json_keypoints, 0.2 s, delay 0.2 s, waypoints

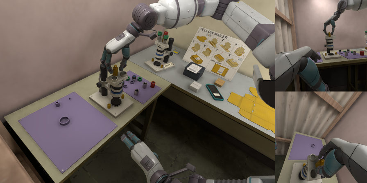R 692 -178 234, 2 0 -100, 70 71 1, 29, tips 21 33 153, 33 83 155, 9 82 155. L 458 18 31, 32 -60 -73, -89 9 -46, 119, tips 21 14 152, 30 -130 154, 6 -130 154. Base. Camera 402 366 636, 22 -72 -65, -91 -39 13
{"right": {"points": [690.3, -178.7, 353.5, 675.2, -195.6, 233.2, 709.2, -160.9, 233.9], "thumb": [21.1, 33.5, 153.5], "index": [33.4, 82.6, 155.0], "middle": [9.2, 82.2, 154.7]}, "left": {"points": [419.8, 89.9, 119.0, 396.5, 24.1, -0.8, 519.6, 11.9, 62.6], "thumb": [21.4, 13.5, 151.9], "index": [29.9, -129.7, 153.6], "middle": [5.8, -130.2, 154.5]}, "base": [0.0, 0.0, 0.000]}

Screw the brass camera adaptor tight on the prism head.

{"right": {"points": [691.7, -178.7, 353.0, 695.7, -201.9, 232.8, 691.0, -153.1, 233.2], "thumb": [21.2, 33.3, 153.5], "index": [33.9, 83.2, 155.0], "middle": [9.2, 83.8, 154.7]}, "left": {"points": [420.2, 90.3, 118.6, 396.9, 24.6, -1.2, 520.0, 12.3, 62.2], "thumb": [21.3, 13.5, 151.9], "index": [30.0, -129.6, 153.6], "middle": [5.8, -130.1, 154.5]}, "base": [-0.1, 0.7, 0.000]}
